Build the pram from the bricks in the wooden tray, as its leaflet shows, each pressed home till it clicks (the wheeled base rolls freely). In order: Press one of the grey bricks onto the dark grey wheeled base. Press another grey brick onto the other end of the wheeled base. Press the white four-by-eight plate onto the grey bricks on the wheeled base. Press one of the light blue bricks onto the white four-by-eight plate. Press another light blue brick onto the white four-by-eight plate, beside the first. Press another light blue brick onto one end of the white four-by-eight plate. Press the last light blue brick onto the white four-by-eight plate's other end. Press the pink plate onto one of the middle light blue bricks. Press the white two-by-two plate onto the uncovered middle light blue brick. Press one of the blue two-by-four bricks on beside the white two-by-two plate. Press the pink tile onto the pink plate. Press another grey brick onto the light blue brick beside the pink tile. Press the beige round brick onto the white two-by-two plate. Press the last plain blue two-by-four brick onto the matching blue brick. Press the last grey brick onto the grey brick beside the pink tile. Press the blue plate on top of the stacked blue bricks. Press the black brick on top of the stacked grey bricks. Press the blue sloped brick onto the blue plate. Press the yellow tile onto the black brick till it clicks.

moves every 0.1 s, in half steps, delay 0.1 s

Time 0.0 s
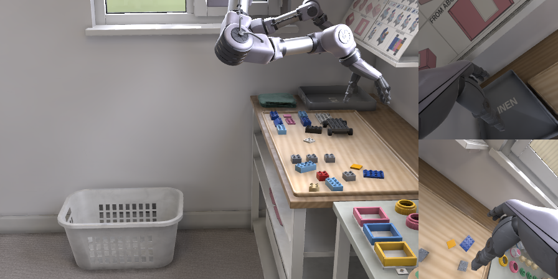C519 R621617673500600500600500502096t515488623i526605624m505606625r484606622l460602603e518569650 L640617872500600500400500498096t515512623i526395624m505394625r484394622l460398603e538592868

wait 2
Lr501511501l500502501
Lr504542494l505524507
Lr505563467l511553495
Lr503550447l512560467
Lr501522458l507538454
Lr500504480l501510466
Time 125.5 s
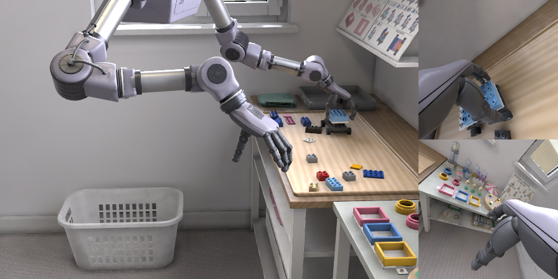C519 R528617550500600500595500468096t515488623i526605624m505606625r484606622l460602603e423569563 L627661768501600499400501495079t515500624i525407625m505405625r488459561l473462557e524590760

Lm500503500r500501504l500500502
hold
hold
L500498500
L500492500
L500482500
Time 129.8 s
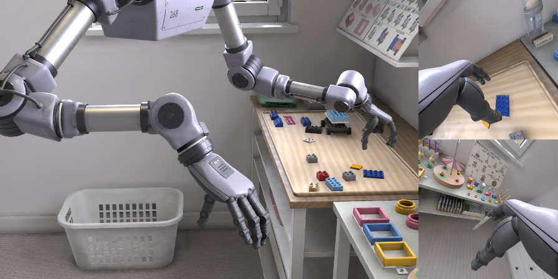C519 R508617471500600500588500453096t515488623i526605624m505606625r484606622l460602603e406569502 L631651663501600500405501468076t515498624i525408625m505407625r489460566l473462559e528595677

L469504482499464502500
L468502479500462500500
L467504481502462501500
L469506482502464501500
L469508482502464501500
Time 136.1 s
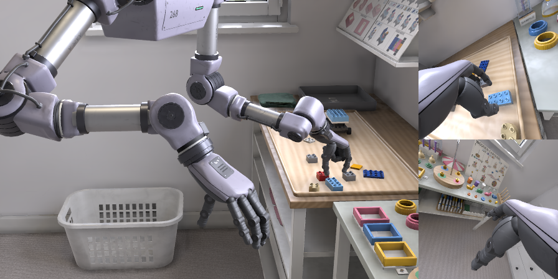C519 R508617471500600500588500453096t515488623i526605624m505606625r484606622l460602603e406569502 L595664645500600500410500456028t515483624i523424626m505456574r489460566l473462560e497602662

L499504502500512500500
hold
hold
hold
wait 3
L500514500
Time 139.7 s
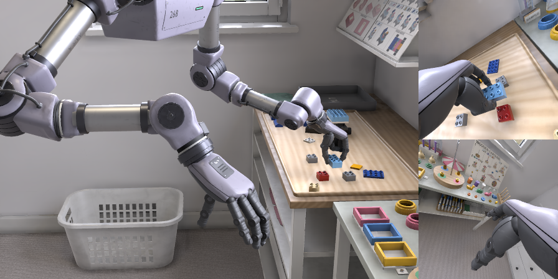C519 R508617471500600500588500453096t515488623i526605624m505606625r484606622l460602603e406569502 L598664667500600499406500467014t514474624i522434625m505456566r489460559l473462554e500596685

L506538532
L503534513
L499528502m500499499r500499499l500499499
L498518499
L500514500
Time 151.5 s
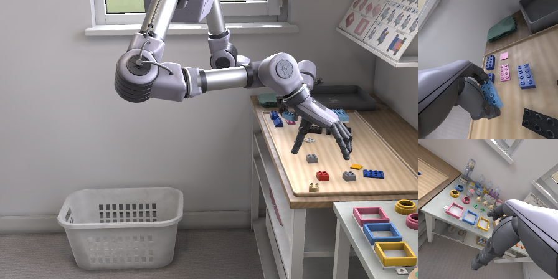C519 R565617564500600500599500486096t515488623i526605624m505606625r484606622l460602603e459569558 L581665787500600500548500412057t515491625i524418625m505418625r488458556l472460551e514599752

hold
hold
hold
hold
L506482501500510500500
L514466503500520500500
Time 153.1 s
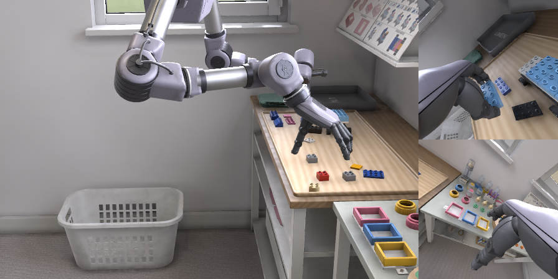C519 R565617563500600500599500486096t515488623i526605624m505606625r484606622l460602603e459569558 L595653788500600500487500401057t515491625i524418625m505418625r488458556l472460551e510598757

L529492504500538500500
L527494505498538499500
L529494506498538499500
L529492506501538498500
L529492504501538498500
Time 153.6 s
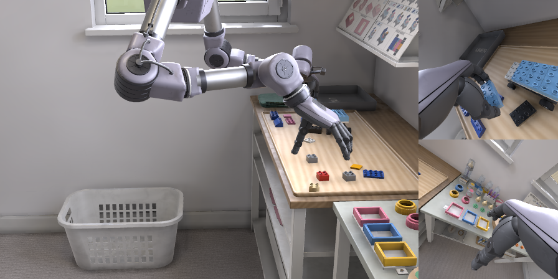C519 R565617564500600500599500486096t515488623i526605624m505606625r484606622l460602603e459569558 L603651790499600500453499412057t515491625i524418625m505418625r488458556l472460551e509597762

L528496503498536499500
L527496505498536499500
L527496505500538500500
L527496505500538500500
L529496506501536498500
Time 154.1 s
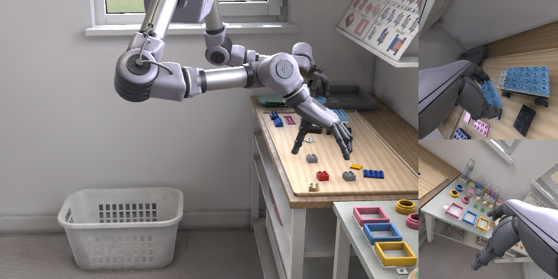C519 R565617564500600500599500486096t515488623i526605624m505606625r484606622l460602603e459569558 L610650791499600500425500434057t515491625i524418625m505418625r488458556l472460551e510594767

L529498506501536498500
L529500504498538499500
L529500504498538499500
L529500506500538500500
L527502505500536500500
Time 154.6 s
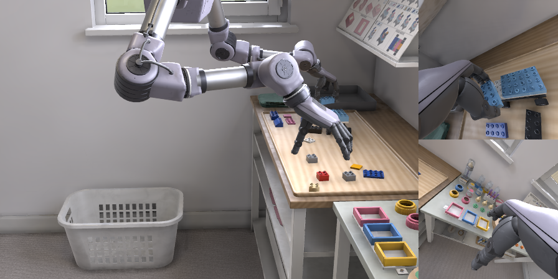C519 R565617564500600500599500486096t515488623i526605624m505606625r484606622l460602603e459569558 L618650792500600500407500464057t515491625i524418625m505418625r488458556l472460551e515591772

L527506505500536500500
L525512504500532500500
L521514504498526499500
L511510501499516497500
hold
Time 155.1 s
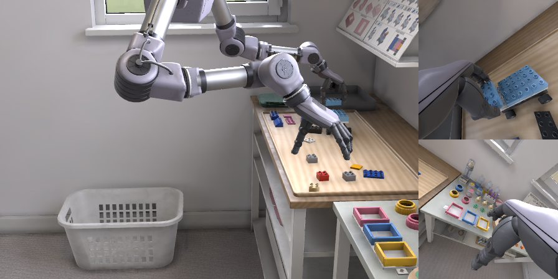C519 R565617563500600500599500486096t515488623i526605624m505606625r484606622l460602603e459569558 L625652793500600500400500494057t515491625i524419625m505418625r488458556l472460551e523588774

hold
hold
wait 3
L499500497
hold
hold
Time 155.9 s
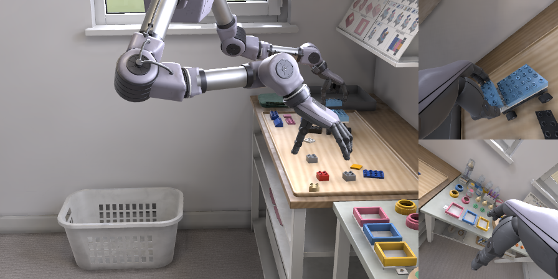C519 R565617564500600500599500486096t515488623i526605624m505606625r484606622l460602603e459569558 L625653793501600500400501496057t515491625i524419625m505418625r488458556l472460551e524588774

hold
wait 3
L504506500501502503500
L506510501500502504500
L506508501
L500508500
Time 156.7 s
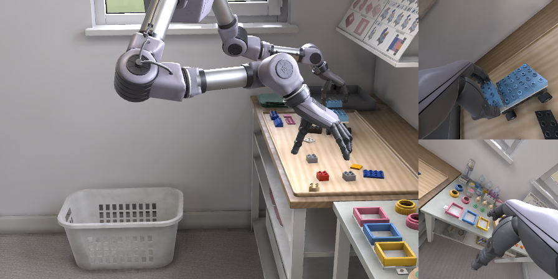C519 R565617563500600500599500486096t515488623i526605624m505606625r484606622l460602603e459569558 L626654793499600500400499497057t515491625i524419625m505418625r488458556l472460551e526587773

L500512500
L501516498
L501516498
L498518499
L499512497
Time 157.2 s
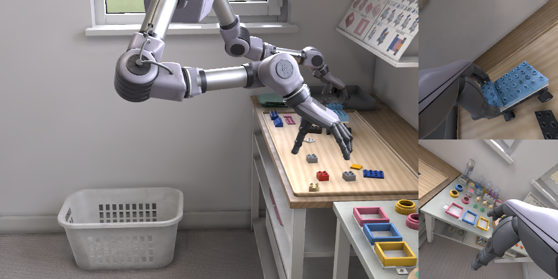C519 R565617563500600500599500486096t515488623i526605624m505606625r484606622l460602603e459569558 L626657792499600500400499497057t515491625i524419625m505418625r488458556l472460551e527588771

L500508496
hold
Lt503456488r500499500l500499500
hold
hold
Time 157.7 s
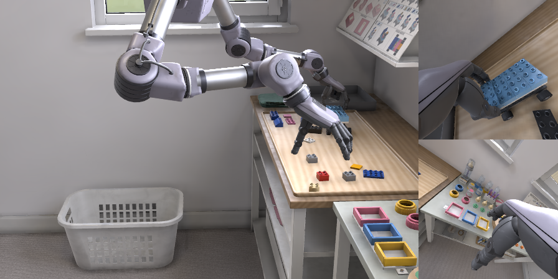C519 R565617563500600500599500486096t515488623i526605624m505606625r484606622l460602603e459569558 L626659792499600500400499497057t515491625i524419625m505418625r488458556l472460551e528588770

L500500500500502500500
L502502501499502497500
L502504501
L500504500
L500504500
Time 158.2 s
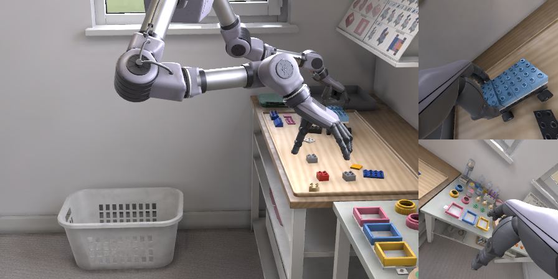C519 R565617564500600500599500486096t515488623i526605624m505606625r484606622l460602603e459569558 L626660792500600500400500498057t513490624i524419625m505418625r488457556l472459551e528588770

L500506500t506456488
L498512499
L493518496501500503500
L489524495
L488530492
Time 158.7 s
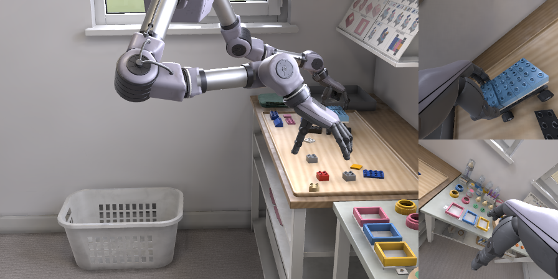C519 R565617564500600500599500486096t515488623i526605624m505606625r484606622l460602603e459569558 L626660792500600500400500498057t514491624i524419625m505419625r488457556l472459551e528588770

L486530493
L486528493498500504500
hold
hold
hold
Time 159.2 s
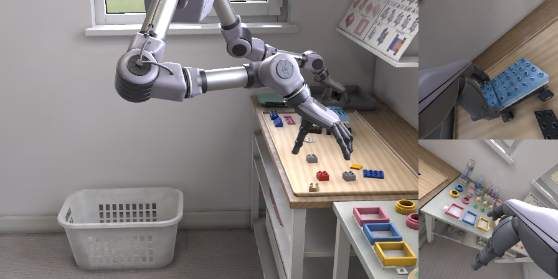C519 R565617564500600500599500486096t515488623i526605624m505606625r484606622l460602603e459569558 L627660792500600500400500499057t514492624i523420625m505420624r488457556l472459551e528588769

L490516497499500502500
L496508500
L498506499498500499500
hold
L498506499500500500500
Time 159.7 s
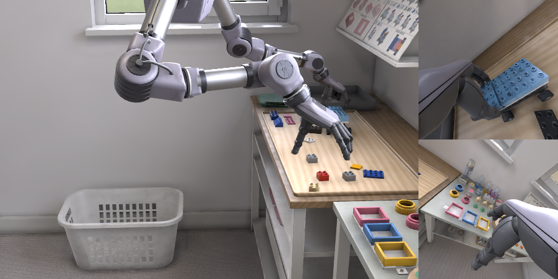C519 R565617564500600500599500486096t515488623i526605624m505606625r484606622l460602603e459569558 L627660792500600500400500499057t514492624i523420625m505420625r488457556l472459551e529588770

hold
hold
hold
L498500499
L498494499
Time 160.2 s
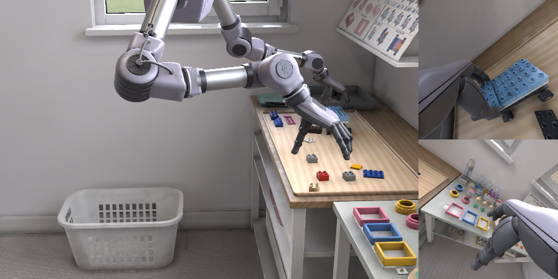C519 R565617564500600500599500486096t515488623i526605624m505606625r484606622l460602603e459569558 L627660792500600500400500499057t514492624i523420625m505420625r488457556l472459551e529588770

L500492500502498501500t504455488
L502492501504496502500
L503496499502496501500
hold
hold
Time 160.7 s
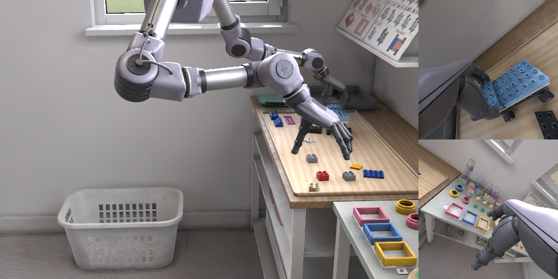C519 R565617563500600500599500486096t515488623i526605624m505606625r484606622l460602603e459569558 L627659792499600501400499497057t513491624i524420625m505419625r488457556l472459551e528588770

hold
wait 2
L498502499498500499500
L498504499496498498500
L498504499
L499504497
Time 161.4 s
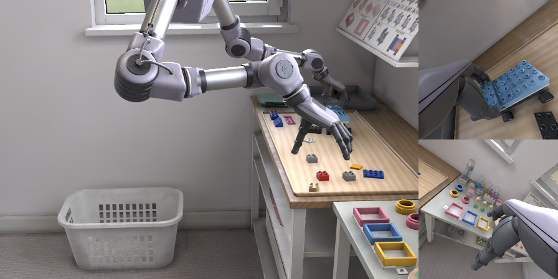C519 R565617563500600500599500486096t515488623i526605624m505606625r484606622l460602603e459569558 L627659792500600499400500496057t513491624i524420625m505419625r488457556l472459551e528588770

hold
hold
hold
L500502500
L501504498501502498500
L501506498
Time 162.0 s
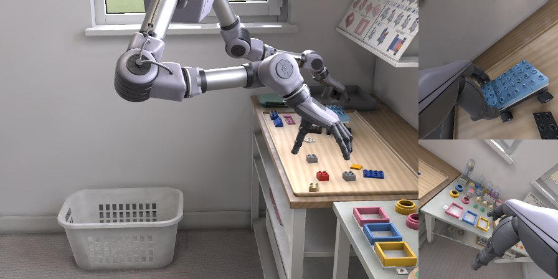C519 R565617563500600500599500486096t515488623i526605624m505606625r484606622l460602603e459569558 L626660792500600499400500496057t513491624i524420625m505419625r488457556l472459551e528588770

hold
L500506500
L498508499
L496514498
L493520496499500502500
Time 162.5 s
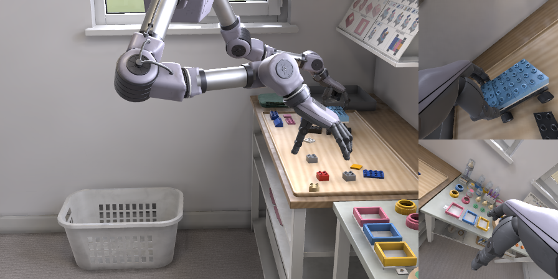C519 R565617564500600500599500486096t515488623i526605624m505606625r484606622l460602603e459569558 L627660792501600500400501496057t513492624i524420625m505419625r488457556l472459551e528588769

L489526495
L486532493
L488528494
hold
hold
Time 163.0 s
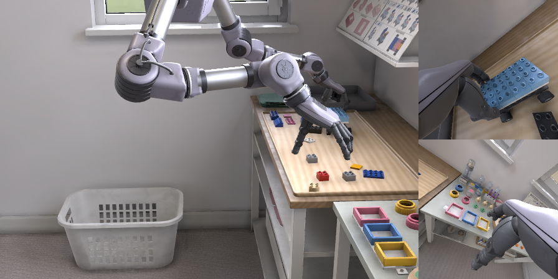C519 R565617564500600500599500486096t515488623i526605624m505606625r484606622l460602603e459569558 L627661792501600500400501497057t513492624i523420625m505420625r488457556l472459551e528589769

hold
L487524495
L487526495
L483532494500500504500
L481538493
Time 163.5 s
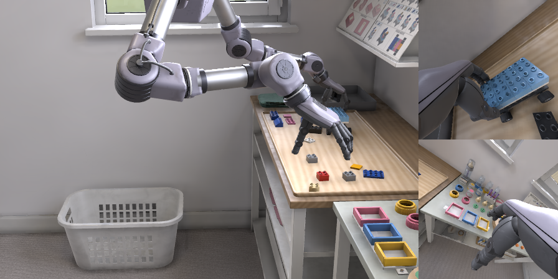C519 R565617564500600500599500486096t515488623i526605624m505606625r484606622l460602603e459569558 L627661792501600500400501497057t513492624i523420625m505420625r488457556l472459551e528589769

L479538492
L481534493
L488518496499500502500
L496502500
L499500502498500499500
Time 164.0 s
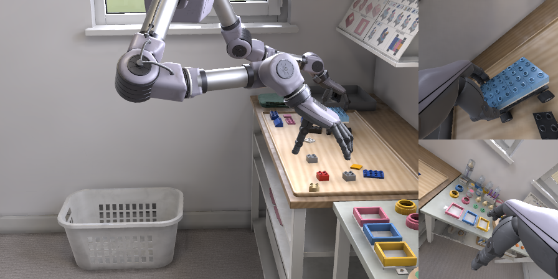C519 R565617564500600500599500486096t515488623i526605624m505606625r484606622l460602603e459569558 L627661791501600500400501497057t513492624i523420625m505420624r488457556l472459551e528589768

hold
hold
hold
Lt504465494i499516498m500516496
Lt501488499i500506499m500506499
